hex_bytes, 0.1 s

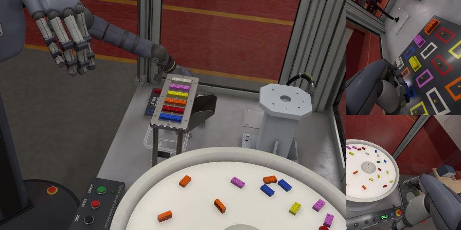R -155 339 587, 0 100 0, 68 0 -73, 96, tips 15 -12 123, 21 106 124, 4 106 125, -13 107 122, -28 104 102. L 96 977 1379, 5 97 26, -99 1 14, 0, tips 18 -38 104, 19 -54 106, 7 -43 74, -9 -40 65, -21 -39 59. Base. Camera 1721, 4 62 78, 100 -6 0

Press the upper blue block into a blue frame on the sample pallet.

8008008008008008000008008008008008008008008008008008008008008008008037FD811800800800FFF80D7D27E380882A7EE80080080080080080080C8007FD800800800
